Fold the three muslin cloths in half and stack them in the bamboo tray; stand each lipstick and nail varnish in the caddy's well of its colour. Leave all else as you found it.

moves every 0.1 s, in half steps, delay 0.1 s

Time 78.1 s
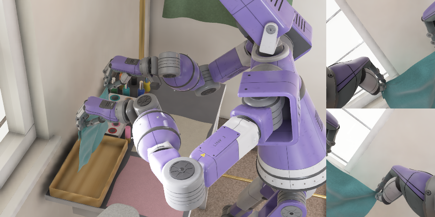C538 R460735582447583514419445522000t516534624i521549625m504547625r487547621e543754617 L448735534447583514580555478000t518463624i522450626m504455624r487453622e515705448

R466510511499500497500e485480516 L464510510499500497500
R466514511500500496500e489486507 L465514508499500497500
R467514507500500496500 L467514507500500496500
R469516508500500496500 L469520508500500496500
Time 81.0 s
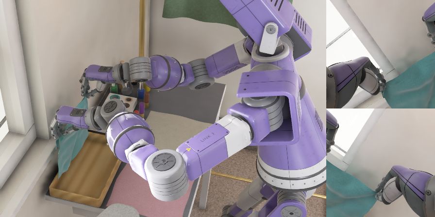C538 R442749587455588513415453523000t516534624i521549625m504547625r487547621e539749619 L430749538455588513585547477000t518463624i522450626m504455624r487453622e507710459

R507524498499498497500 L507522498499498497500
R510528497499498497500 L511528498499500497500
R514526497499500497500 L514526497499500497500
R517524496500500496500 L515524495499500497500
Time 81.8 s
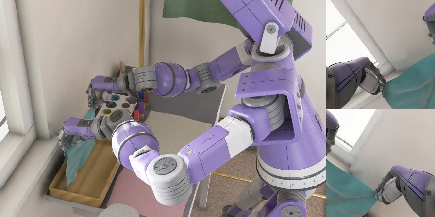C538 R448759585458590511413457523000t516534624i521549625m504547625r487547621e544754619 L435759536458590511587543477000t518463624i522450626m504455624r487453622e508712458

R519522496 L519524496498500495500
R519524496500500496500 L519522496500500496500
R519524494500500496500 L519522494500500496500
R519522494500500496500 L519522494500500496500
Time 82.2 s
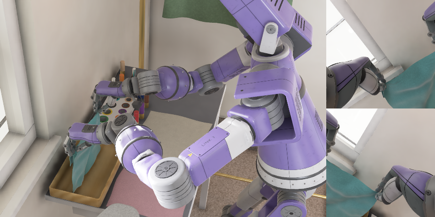C538 R452763584461591510412459523000t516534624i521549625m504547625r487547621e547756620 L439763536461591510588541477000t518463624i522450626m504455624r487453622e510714457

R519518496499500497500 L517520494
R516516497499500497500 L515516495499500497500
R510512495499500497500 L511512498
R506508496 L507508498499500497500
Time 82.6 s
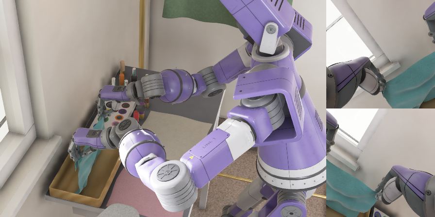C538 R456767583463592510411462523000t516534624i521549625m504547625r487547621e550758620 L443767534463592509589538476000t518463624i522450626m504455624r487453622e511715455

R503506499 L504506500
R502502501
hold
hold
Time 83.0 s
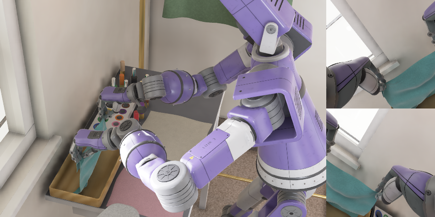C538 R457768583464593509410462524000t516534624i521549625m504547625r487547621e550758620 L444768534464593509590537476000t518463624i522450626m504455624r487453622e511715455

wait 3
R500494500 L500492500
R500486500 L500486500501500503500
R498478499499500502500 L498478499e500486496
R497474501501500503500 L497474501501500503500
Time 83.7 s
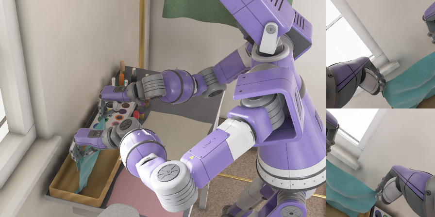C538 R457767583464593509410462524000t516534624i521549625m504547625r487547621e550758620 L444767534463593509590538476000t518463624i522450626m504455624r487453622e511715455

R495470502501500503500 L495468502501500503500
R493470502501500503500 L493470502501500503500
R491472501500502504500 L491472501500500504500
R490474503500502504500 L489476502500502504500
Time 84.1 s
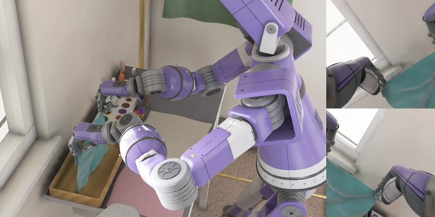C538 R456761583462592510411461523000t516534624i521549625m504547625r487547621e548756620 L443761535462592510589540477000t518463624i522450626m504455624r487453622e511712455

R488480504503500503500 L486480503502502505500
R485482505503500503500 L483482504
R481486506500500504500 L481486506500500504500
R476488508500500504500e487488506 L476486506500500504500
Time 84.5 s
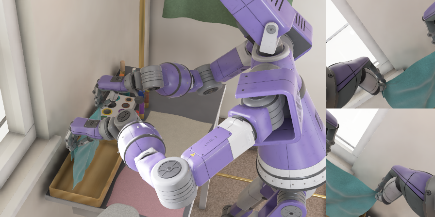C538 R453757584459591511412458523000t516534624i521549625m504547625r487547621e546755619 L440757535459590511587543476000t518463624i522450626m504455624r487453622e511711455

R471490508502500505500e485486505 L473490509502500505500
R469490509502500505500e486488503 L469492509502500505500
R469494508500500506500 L469496508502500505500
R471498508500500504500 L472498506500500504500
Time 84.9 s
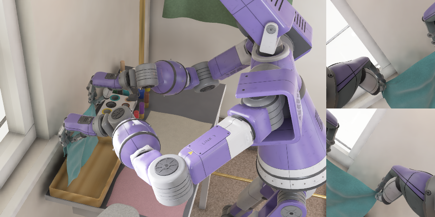C538 R447754586456589512414455523000t516534624i521549625m504547625r487547621e543752620 L434754537456589512586546477000t518463624i522450626m504455624r487453622e509711457

R471502508500500504500 L471500508500500504500
R472504506500500504500 L471502508500498504500e487500517
R476506506500500504500 L476506508
R481504506 L481506506501500503500
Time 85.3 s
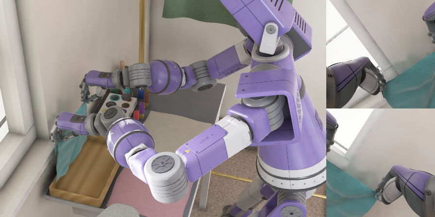C538 R442754587454588512415452523000t516534624i521549625m504547625r487547621e541751619 L429754538454588512585548477000t518463624i522450626m504455624r487453622e506712460

R485504505501500503500 L486506503501500503500
R489504502 L490504503501500503500
L495502502
hold
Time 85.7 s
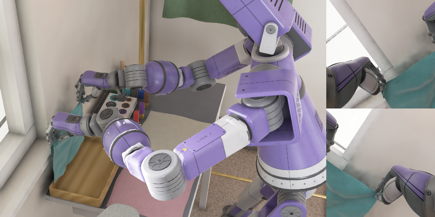C538 R438755588452587513416451523000t516534624i521549625m504547625r487547621e540750618 L425755539452587513584550478000t518463624i522450626m504455624r487453622e505713462

hold
hold
hold
hold
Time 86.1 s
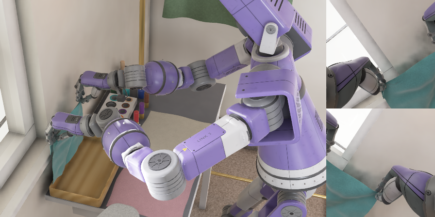C538 R437755588452587513416450523000t516534624i521549625m504547625r487547621e540750618 L424755540452587513584550478000t518463624i522450626m504455624r487453622e505713462

hold
hold
hold
hold
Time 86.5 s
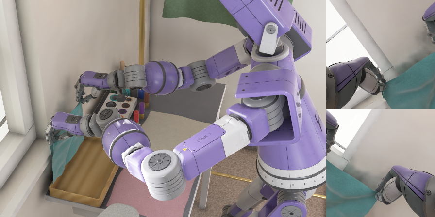C538 R437756588452587513416450523000t516534624i521549625m504547625r487547621e540750618 L424755540452587513584550478000t518463624i522450626m504455624r487453622e505713462

hold
R499506502 L498508499
R497514501 L497514501
R497518501 L497518501
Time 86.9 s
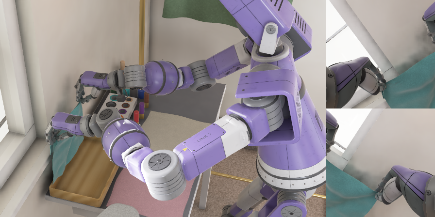C538 R437756588452587513416450523000t516534624i521549625m504547625r487547621e540750618 L424755539452587513584550478000t518463624i522450626m504455624r487453622e505713463

R503518499 L503516499
R529516492 L529516492
R560518484e536526512 L560518484
R578536480500500496500e549534512 L577536478499500497500
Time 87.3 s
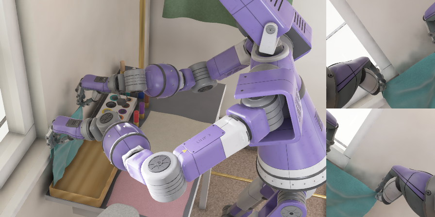C538 R439760588452587513416450523000t516534624i521549625m504547625r487547621e542752618 L426759539452587513584550478000t518463624i522450626m504455624r487453622e506715462

R577558478498500493500e551536507 L576558480498500493500
R567574481498500489500 L567574482496500488500
R558576483497500486500 L560576484497500486500
R547568488495500485500 L548568486497500486500e512510492
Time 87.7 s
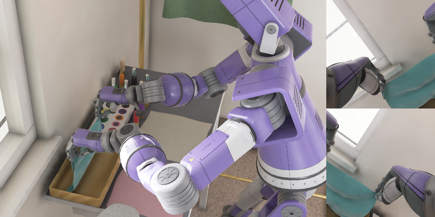C538 R455770584456589512414454523000t516534624i521549625m504547625r487547621e552760620 L441770535455589512586546477000t518463624i522450626m504455624r487453622e512719456

R538558489495500485500 L538558489497500486500
R527540491496500488500 L526540493496500488500
R517528494498500489500 L519530496496500488500
R508512497 L507512498
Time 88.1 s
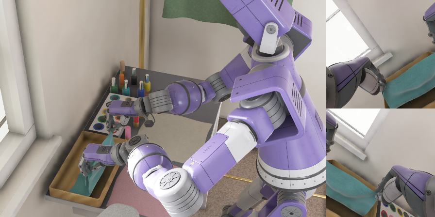C538 R463781582464593509410463524000t516534624i521549625m504547625r487547621e559763620 L450781533463592510589538476000t518463624i522450626m504455624r487453622e514721455

hold
R500502500
hold
hold
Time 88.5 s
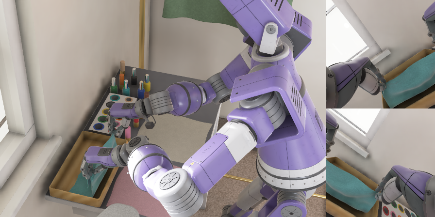C538 R464784581467594509409466524000t516534624i521549625m504547625r487547621e559764619 L451784532467594509591534476000t518463624i522450626m504455624r487453622e514721455

L500500500
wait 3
R500504500499500497500 L500504500499500497500
R497508501500500496500 L500510500498500495500
R496514500498500493500 L497516501498500493500
R496520500497500490500 L496520500497500490500
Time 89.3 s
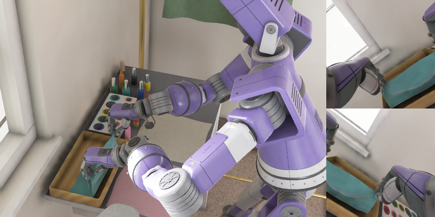C538 R464785581468595508409467525000t516534624i521549625m504547625r487547621e559764619 L451784532468594508591533476000t518463624i522450626m504455624r487453622e514721455

R496524500495500490500 L496524500498500489500
R493524502496500488500 L497524503496502488500
R491526501496500488500 L496526500497500486500
R491524501496500488500e484492498 L494526500497500486500
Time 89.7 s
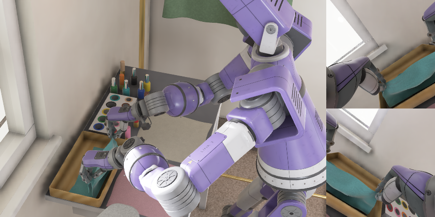C538 R464790581476597506406475525000t516534624i521549625m504547626r487547621e557763618 L451790532476597507593525475000t518463624i522450626m504455624r487453622e512722457

R490524503496500488500 L493526502496500488500
R490524503497500486500 L492524503496500488500
R487522501497500486500 L490522503497500486500
R484522503496500488500 L489520502497500486500
